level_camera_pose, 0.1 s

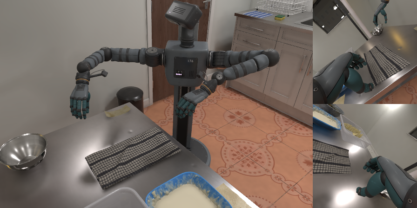R -333 665 942, 1 96 -27, 3 -27 -96, 60, tips 15 9 124, 21 84 125, 4 84 125, -12 85 122, -27 87 109. L 124 668 941, -30 94 -17, 82 35 45, 60, tips 15 -9 124, 21 -84 126, 4 -84 126, -12 -85 122, -27 -87 109. Camera 832, 0 55 84, 100 1 0
R417666485501596473503473404060t500500500i500500500m500500500r500500500l500500500 L531667485470594483582535545060t500500500i500500500m500500500r500500500l500500500

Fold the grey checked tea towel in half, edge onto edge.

done
